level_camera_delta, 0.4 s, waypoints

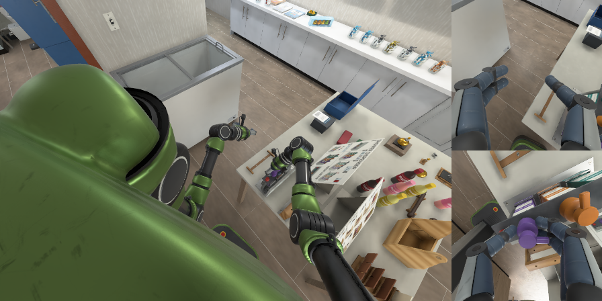R 262 834 357, 0 100 0, 94 0 34, 28, tips 0 -24 144, 12 22 146, -12 22 146. L 101 702 558, 26 64 72, 94 0 -34, 61, tips 0 39 145, 12 -38 147, -12 -38 146. Base. Camera 1008, 0 86 51, 100 0 0

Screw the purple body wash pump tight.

R500500500500612501506t500497500i500504500m500504500 L501500499500500500501t500500500i500500500m500500500 B500500501
